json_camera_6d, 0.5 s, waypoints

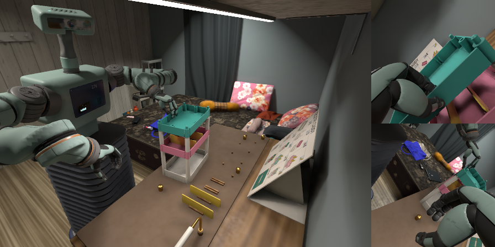R -212 136 506, 5 86 51, 30 -50 81, 30, tips 13 18 104, 18 61 105, 4 61 105. L -61 -35 793, 34 90 27, -81 13 57, 0, tips 13 -35 103, 18 -44 105, 4 -44 105. Base. Camera 1374, -2 -90 -44
{"right": {"position": [-0.212, 0.136, 0.506], "rotation": [-0.954, -0.112, 0.278, 0.296, -0.502, 0.813], "gripper": 0.030, "thumb": [0.013, 0.018, 0.104], "index": [0.018, 0.061, 0.105], "middle": [0.004, 0.061, 0.105]}, "left": {"position": [-0.061, -0.035, 0.793], "rotation": [-0.476, 0.407, -0.780, -0.813, 0.135, 0.566], "gripper": 0.000, "thumb": [0.013, -0.035, 0.103], "index": [0.018, -0.044, 0.105], "middle": [0.004, -0.044, 0.105]}, "base": [0.000, 0.000, 0.000]}

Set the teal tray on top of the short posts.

{"right": {"position": [-0.211, 0.136, 0.507], "rotation": [-0.954, -0.112, 0.278, 0.296, -0.503, 0.812], "gripper": 0.027, "thumb": [0.013, 0.021, 0.104], "index": [0.018, 0.059, 0.105], "middle": [0.004, 0.059, 0.105]}, "left": {"position": [-0.061, -0.033, 0.794], "rotation": [-0.476, 0.407, -0.780, -0.812, 0.137, 0.567], "gripper": 0.000, "thumb": [0.018, -0.064, 0.087], "index": [0.015, -0.021, 0.092], "middle": [0.004, -0.031, 0.097]}, "base": [0.000, 0.000, 0.000]}
